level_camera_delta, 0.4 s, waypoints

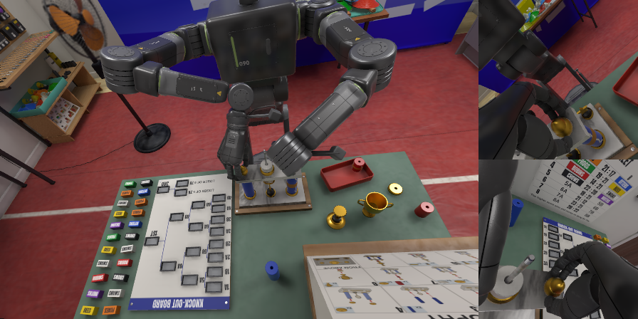R -94 572 380, 1 100 -1, -43 0 -90, 31, tips 15 24 124, 24 69 125, 6 70 125, -10 40 66, -21 39 60. L 55 574 382, -1 100 0, -9 0 -100, 31, tips 15 -24 125, 24 -70 126, 6 -70 126, -10 -40 66, -22 -39 60. Base. Camera 1641, -15 80 59, 98 18 0

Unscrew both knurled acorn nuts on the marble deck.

R500503501501509501500t501499500i500500500r500500500l500500500 L500502499500509499501t499500500i500500500m500500500l500500500 B500500500
